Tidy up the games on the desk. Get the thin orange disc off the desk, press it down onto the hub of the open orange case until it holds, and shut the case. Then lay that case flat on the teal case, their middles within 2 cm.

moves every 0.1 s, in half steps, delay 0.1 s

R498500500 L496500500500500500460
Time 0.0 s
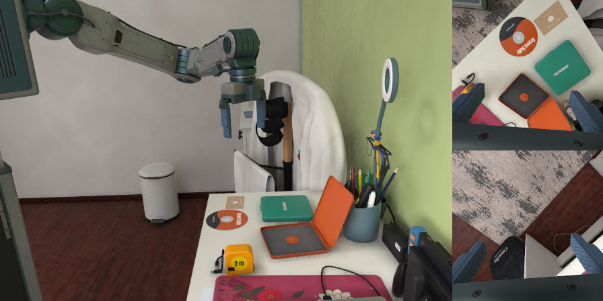C518 R411585305500600500574500567110e352557369 L508565484500600500574500567110e466529563

L492510503503506492460
L487528507508518479460
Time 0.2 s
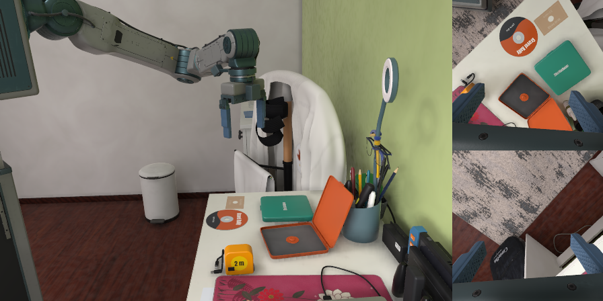C518 R411585305500600500574500567110e352557369 L508565484500600500575500567110e466529563

L477550512512532463500
R496502500 L470566517517542452500
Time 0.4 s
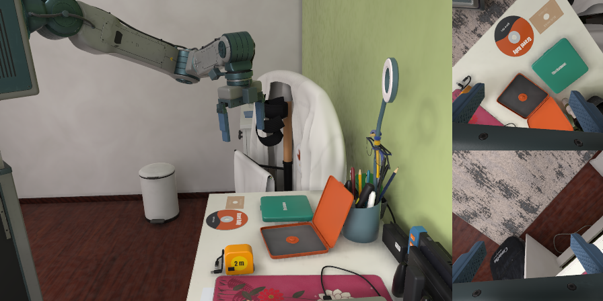C518 R411585305500600500574500567110e352557369 L507568484507600503578493562100e466529563

L466574517519548444460
L463576516520552442460
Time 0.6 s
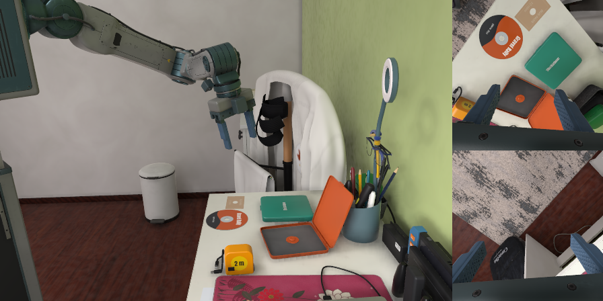C518 R411585305500600500574500567110e352557369 L505574486523597506583478551060e463530567

L463580514520552440500
L463590512520550440500
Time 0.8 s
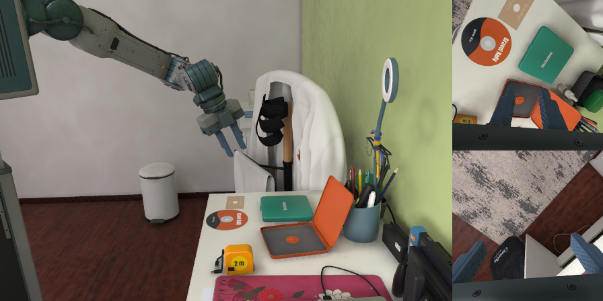C518 R411585305500600500574500567110e352557369 L502581487540591507585460535030e457535570

L467602511517544446500
L469616511516536456500
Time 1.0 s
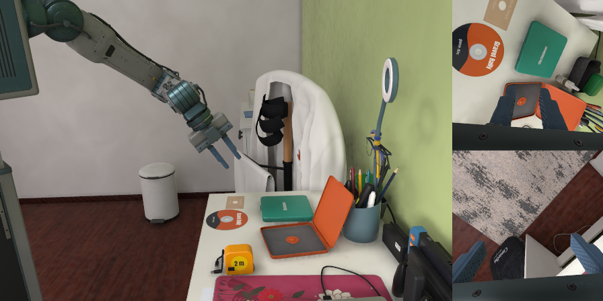C518 R411585305500600500574500567110e352557369 L499589488557582504580444520030e445545572

L473624511513528465500
L477630508511522473500
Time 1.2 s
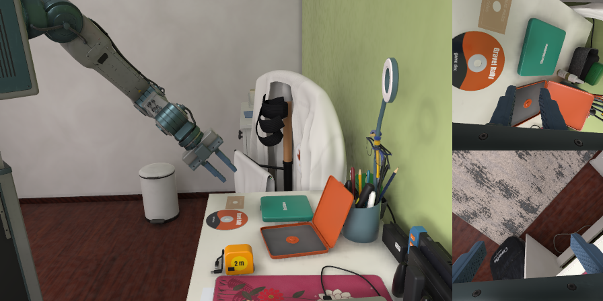C518 R411585305500600500574500567110e352557369 L496599489567574501574433509030e430556573

L482620506508518479500
L486600503506514483500
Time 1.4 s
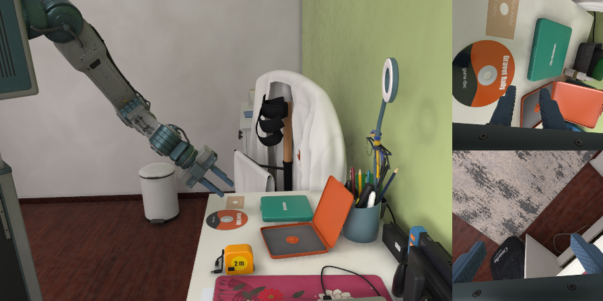C518 R410585305500600500574500567110e352556369 L494610490572569499569428502030e415565571

L490568501503510490500
L492536501
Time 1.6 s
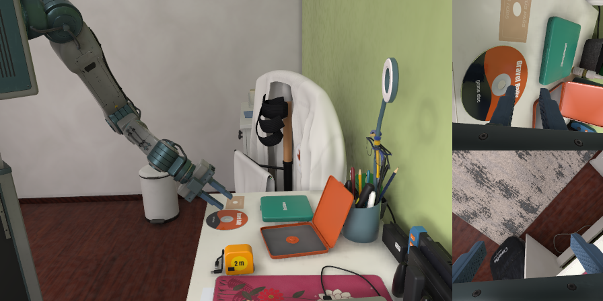C518 R411585305500600500574500567110e353556369 L493619490576565497565424498030e406569568

L496512500500502498500
hold
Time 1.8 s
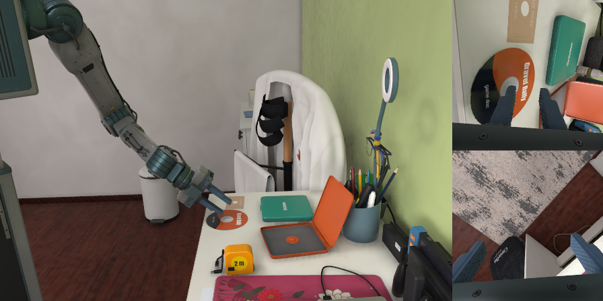C518 R411585305500600500574500567110e353556369 L493622490576565496565424496030e402571567

hold
L500502500
L506508495
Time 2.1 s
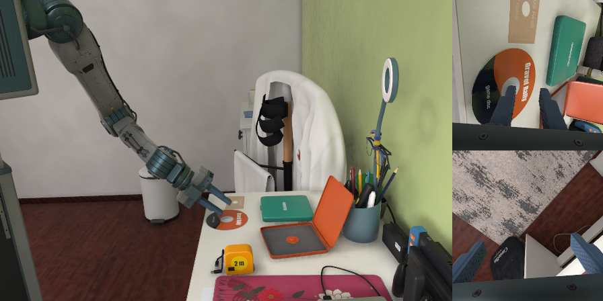C518 R411585305500600500574500567110e353556369 L493622490576564496564424496030e402571567

L509516491
L509520491
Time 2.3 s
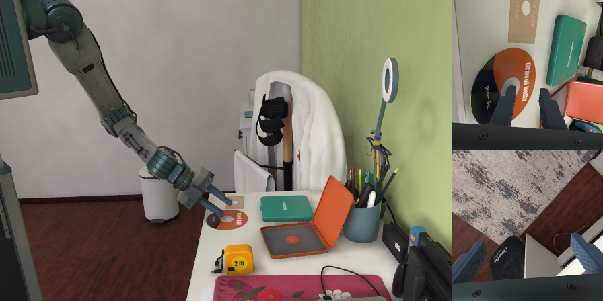C518 R411585305500600500574500567110e353556369 L493622489576564496564424497030e402571566

L502520496
L484514500
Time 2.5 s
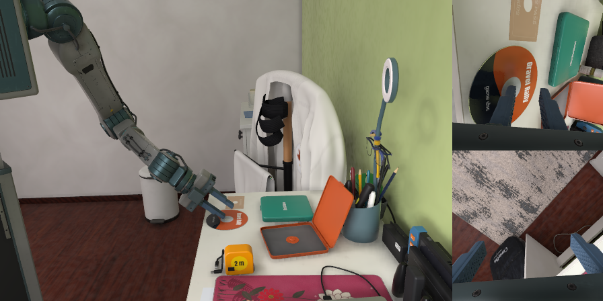C518 R411585305500600500574500567110e353556369 L494624489576564496564424496030e402572564

L464508502
L448506503498498500500
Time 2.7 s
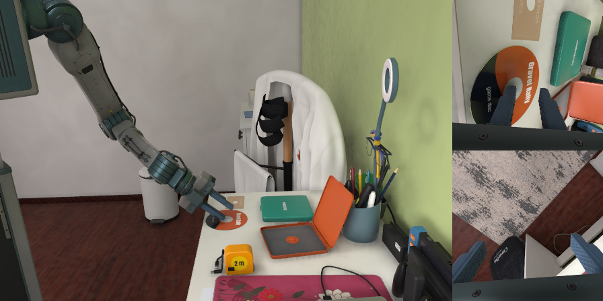C518 R411585305500600500574500567110e353556369 L493625488577564496564423496029e401573564

L448506505
L462506504
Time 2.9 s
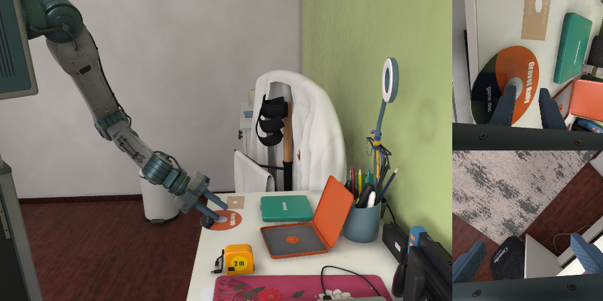C518 R410585305500600500574500567110e352556369 L489625488577564496564423497029e397573564

L480506504500500500500
hold
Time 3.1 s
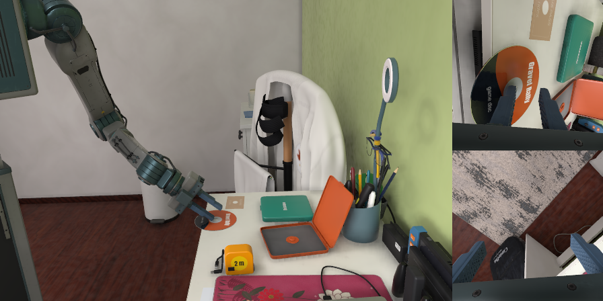C518 R410585305500600500574500567110e352556369 L486625489577564496564423498030e394573564

hold
hold
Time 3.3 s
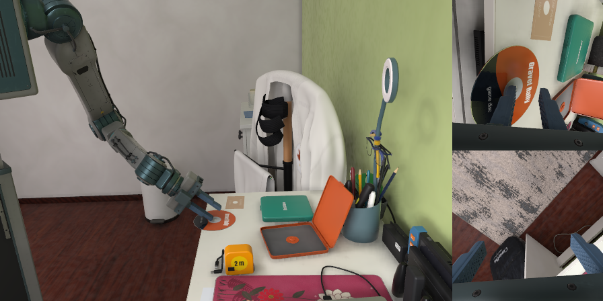C518 R410585305500600500574500567110e353556369 L485625489577564496563423497030e393573564

L498494502
L492484503
L466482501
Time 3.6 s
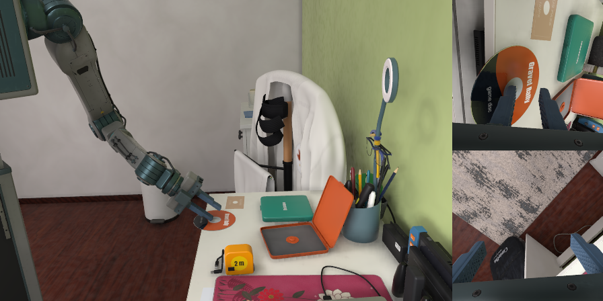C518 R410585305500600500574500567110e353556369 L485625489577564496564423498030e393573564

L434490502500500496500
L410498503499500494500
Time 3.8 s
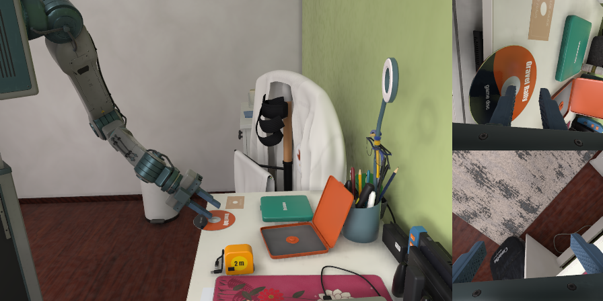C518 R411585305500600500574500567110e353556369 L484623489577564496564423497030e392573565

L406506503499500494500
L434532502
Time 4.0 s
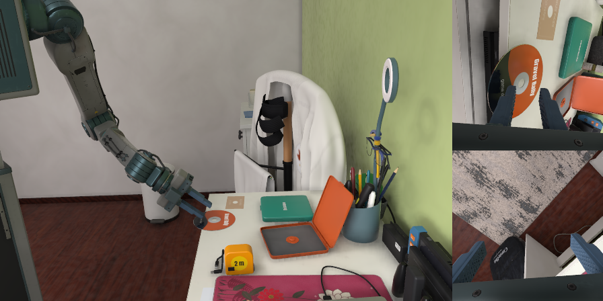C518 R411585305500600500574500567110e353556369 L477623489578563496563422497030e383573565

L470558501
L516554498
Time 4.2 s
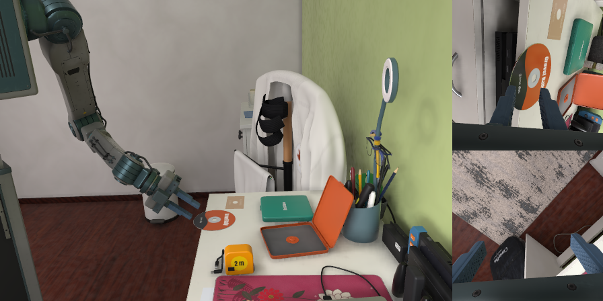C518 R410585305500600500574500567110e353556369 L469624489579562496562421498030e374572563

L542530498
L540496498
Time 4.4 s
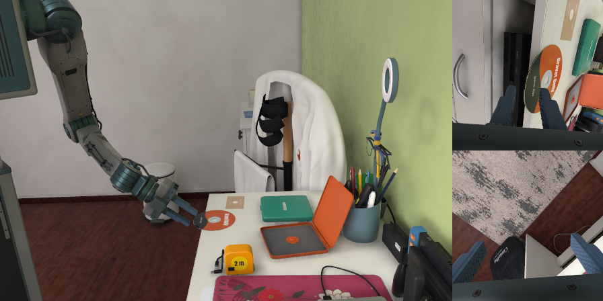C518 R410585305500600500574500567110e352556369 L469629489579562496562421497030e373574561

L520474502
L506456501500500498500
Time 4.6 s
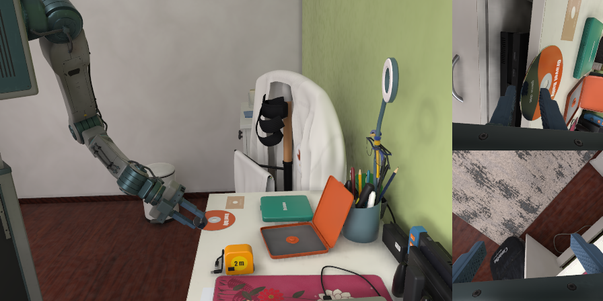C518 R411585305500600500574500567110e353556369 L474630489579562496562421497030e378574561

L506444501502500496500
L512434499499500490500
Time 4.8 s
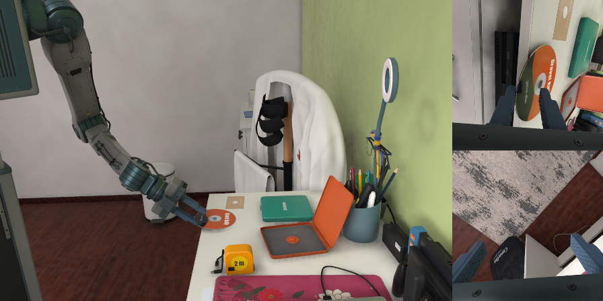C518 R411585305500600500574500567110e353556369 L475627489579562496562421497030e379573563

L516434498499500486500
L512452501499500488500
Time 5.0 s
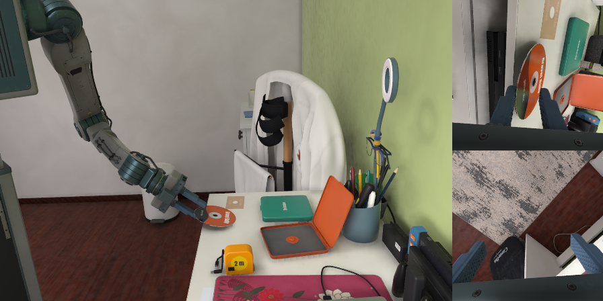C518 R410585305500600500574500567110e353556369 L475621489580560496560420497030e381573564

hold
hold
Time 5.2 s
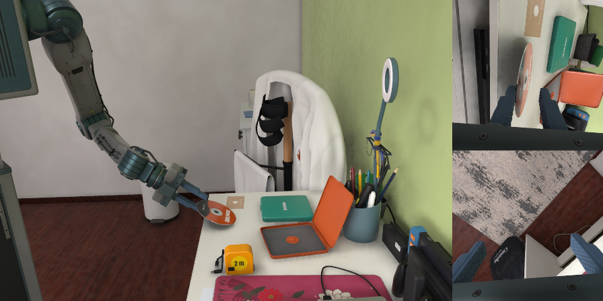C518 R411585305500600500574500567110e352556369 L477616489582557496557418498030e382572566

hold
hold
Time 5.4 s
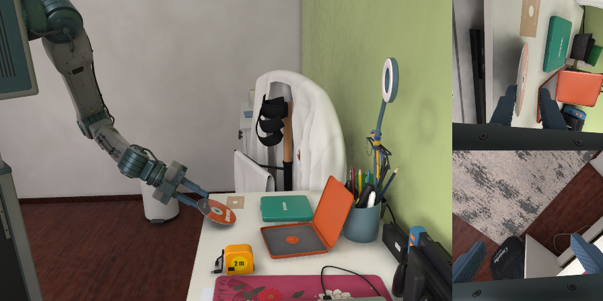C518 R411585305500600500574500567110e353556369 L477615489583556496556417498030e382572566

hold
hold
L498502500
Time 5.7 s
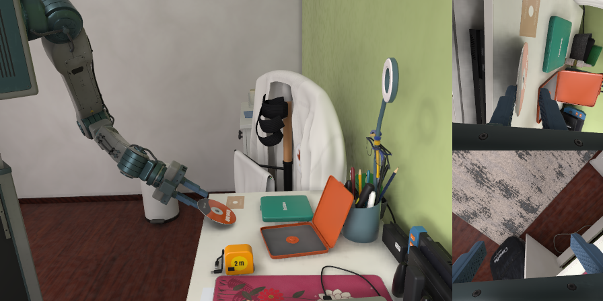C518 R411585305500600500574500567110e353556369 L477615489583556496556417498030e382572566

hold
hold
L498502500500500500470
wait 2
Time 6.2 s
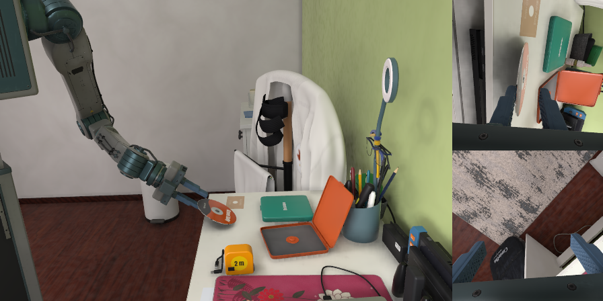C518 R411585305500600500574500567110e353556369 L477615489583556496556417498030e382572566

hold
hold
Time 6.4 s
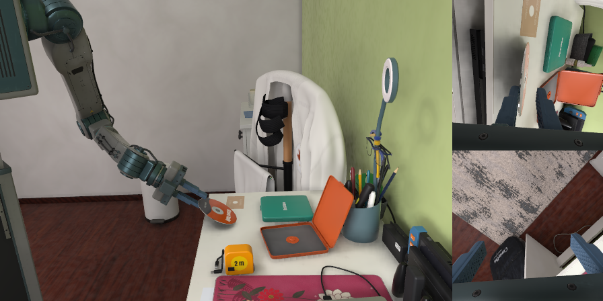C518 R411585305500600500574500567110e353556369 L477615489583556496556417498011e382572566

hold
L504492498
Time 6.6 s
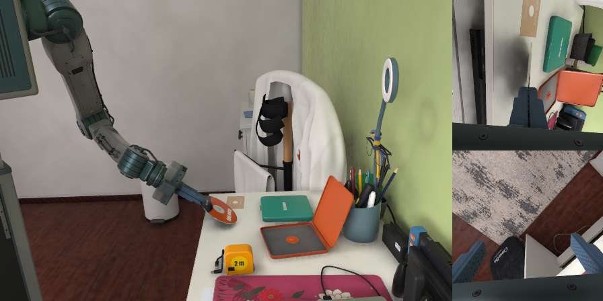C518 R411585305500600500574500567110e353556369 L477615489583556496556417498000e382572566

L515474488
L536460474
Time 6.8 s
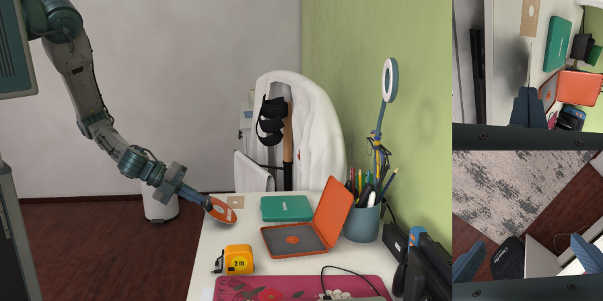C518 R411585305500600500574500567110e353556369 L477615489583556496556417498000e382572566

L560458460
L581468446500502500500
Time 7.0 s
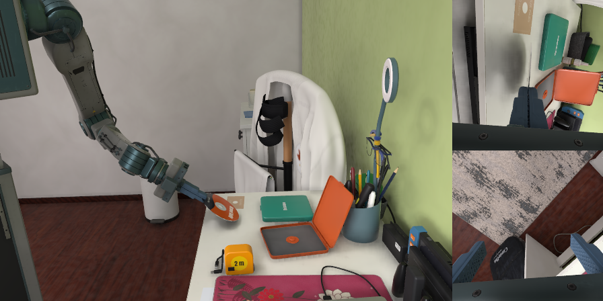C518 R410585305500600500574500567110e353556369 L480611487583556496556417498000e385572565

L596482436502504500500
L602494432502504500500
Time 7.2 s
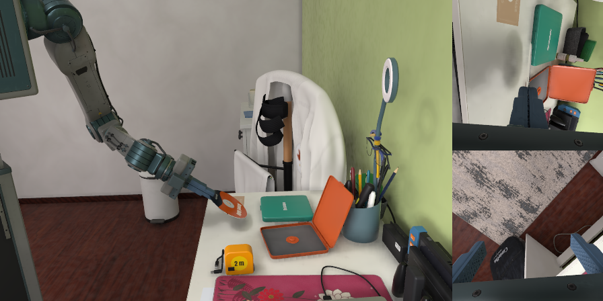C518 R410585305500600500574500567110e353556369 L486608483583556496556417498000e393575562

L606498431500504500500
L604498432500504500500
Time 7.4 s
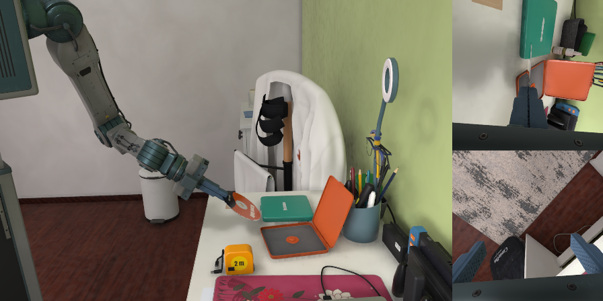C518 R411585305500600500574500567110e353556369 L496607477583556495556417496000e401578556

L604500432500504500500
L596504434500504500500
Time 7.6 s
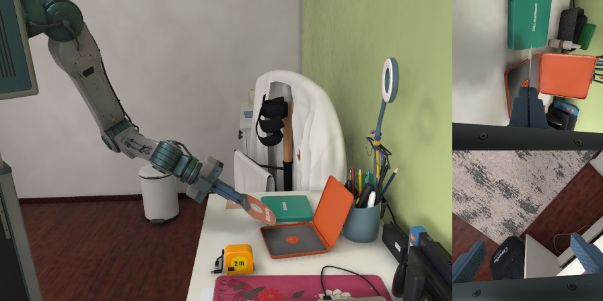C518 R411585305500600500574500567110e353556369 L505607471583556494556417496000e408580549

L585514441
L568522453
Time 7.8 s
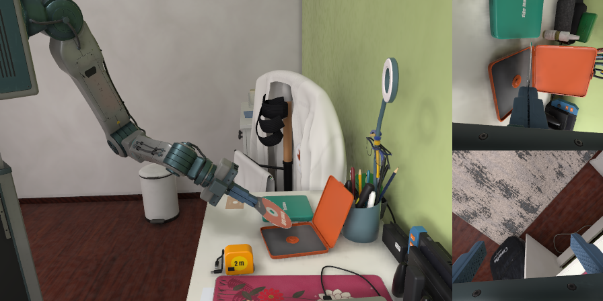C518 R411585305500600500574500567110e352557369 L514607465582556493556417495000e414582541

L553526465500502498500
L534522477
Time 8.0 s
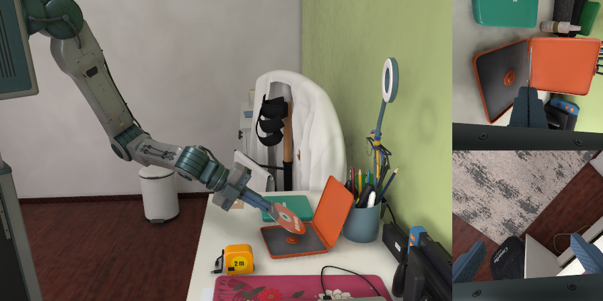C518 R411585305500600500574500567110e352557370 L521609460582556493556417495000e419583535

L517512488
hold
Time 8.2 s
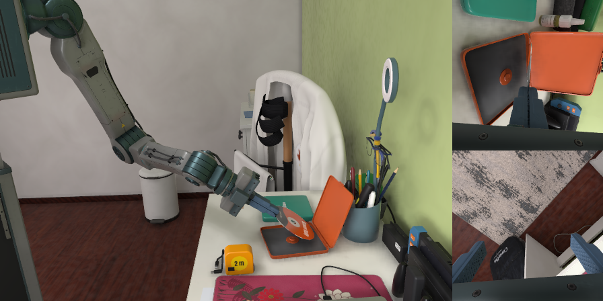C518 R411585305500600500574500567110e352557370 L525611458583556492556417494000e420583531

hold
hold
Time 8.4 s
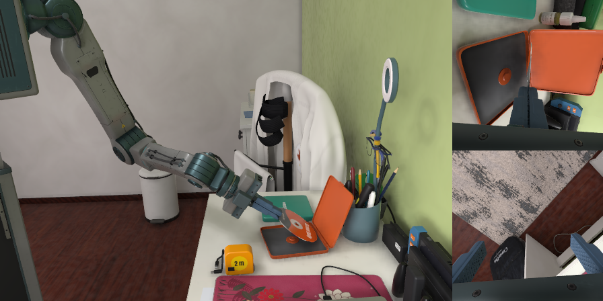C518 R411585305500600500574500567110e352557370 L526612457583556492555417494000e421584530

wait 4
L496506498
L493512495
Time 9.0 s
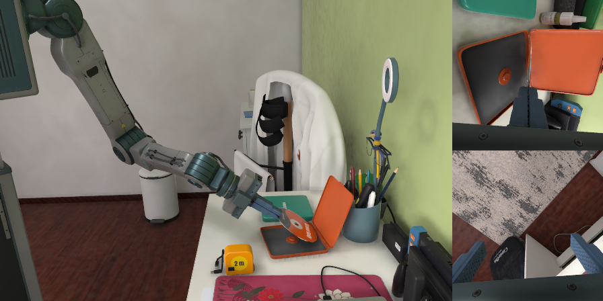C518 R411585305500600500574500567110e352557369 L526612457583556492555417494000e421584530

hold
L496506496
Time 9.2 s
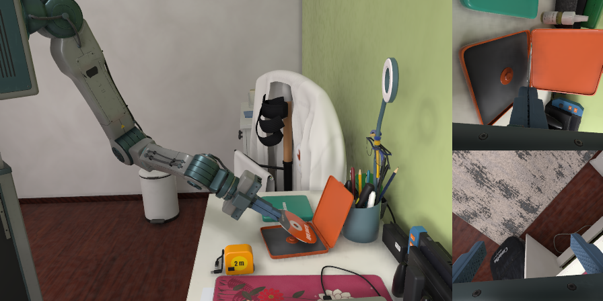C518 R411585305500600500574500567110e352557369 L525613457583556492555417494000e420584529

hold
hold
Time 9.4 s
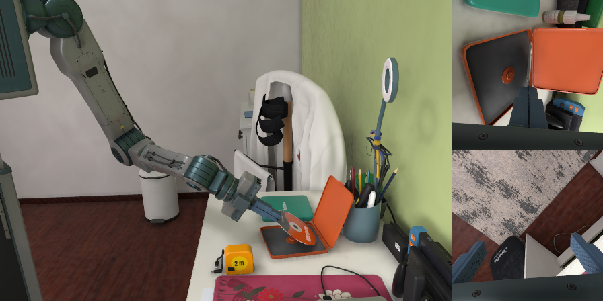C518 R411585305500600500574500567110e352557370 L525613456583556492555417494000e420584529

L498500500500500500521
hold
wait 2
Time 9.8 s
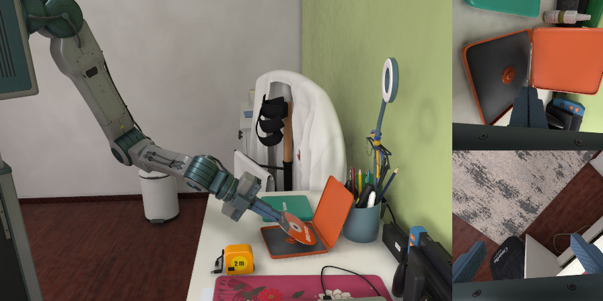C518 R411585305500600500574500567110e352557370 L525613456583556492556417494000e420584529

hold
hold
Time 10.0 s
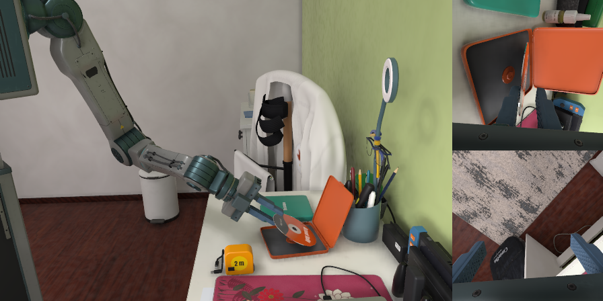C518 R411585305500600500574500567110e352557370 L525613456583556492556417494021e420584529

L496502500
L492514503500500504500
L484526504499500506500
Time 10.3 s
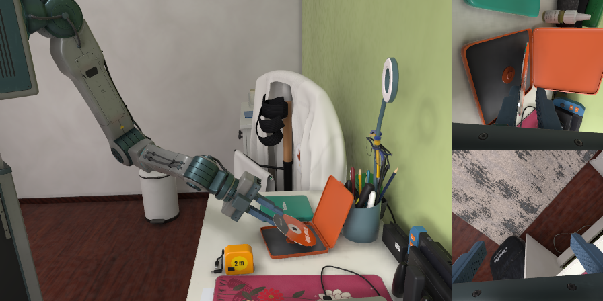C518 R411585305500600500574500567110e352557370 L525614456583556492556417494021e420584529

L482536504499500510500
L480540502499500510500
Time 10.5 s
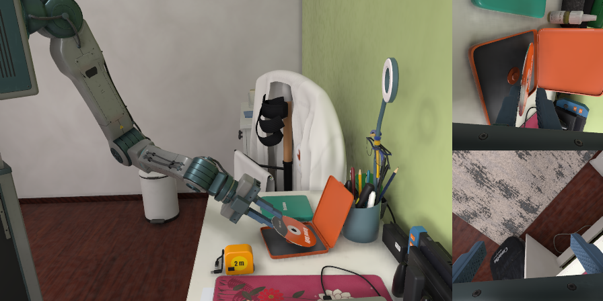C518 R411585305500600500574500567110e352557370 L524616456581558492558418494021e419584529

L484538502501500508500
L486534501
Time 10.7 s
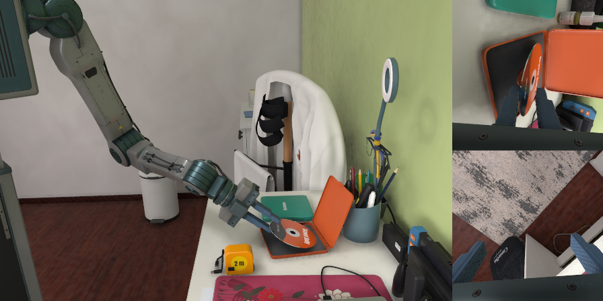C518 R411585305500600500574500567110e352557370 L522620457579560492560420495021e418585529

L490524501
hold
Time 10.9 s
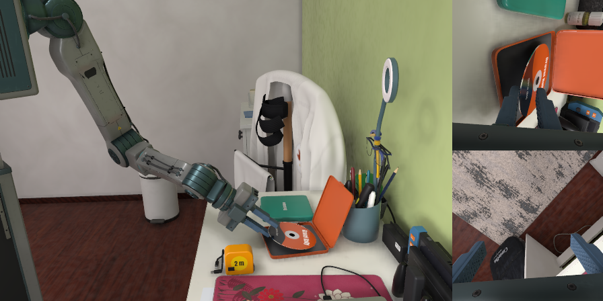C518 R411585305500600500574500567110e352557370 L521623457579561492561421494021e417585528

hold
hold
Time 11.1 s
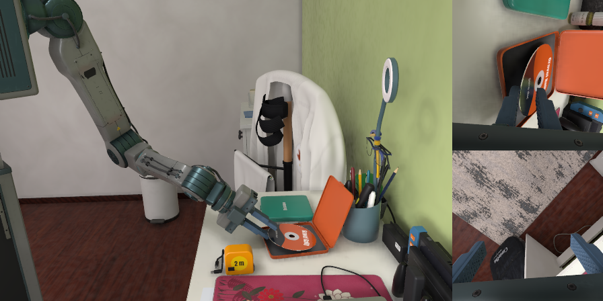C518 R411585305500600500574500567110e352557370 L521623457579561492561421494021e417585528

L500500500
L502500500
hold
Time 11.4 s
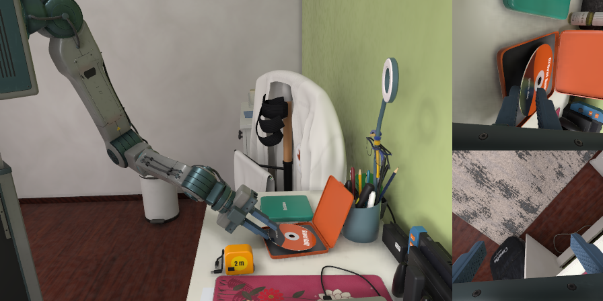C518 R411585305500600500574500567110e352557370 L521623457579561492561421494021e417585528

hold
L500500500
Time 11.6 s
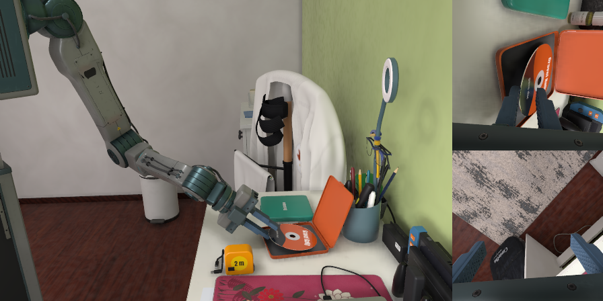C518 R411585305500600500574500567110e352557370 L521623457579561492561421494021e417585528

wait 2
L496500500
L492498501
L484494502500500502500
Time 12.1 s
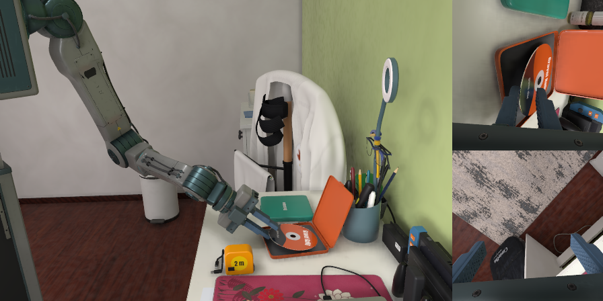C518 R411585305500600500574500567110e352557370 L522623457579561492561421494021e417585528

L476484502
L472476503498498502500
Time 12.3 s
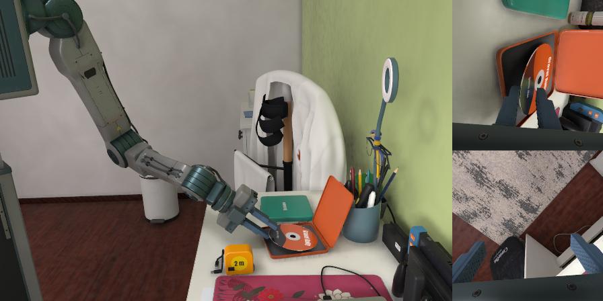C518 R411585305500600500574500567110e352557370 L521623457578562492561421494021e417585528

L482476504482482506500
L498480502467462511500
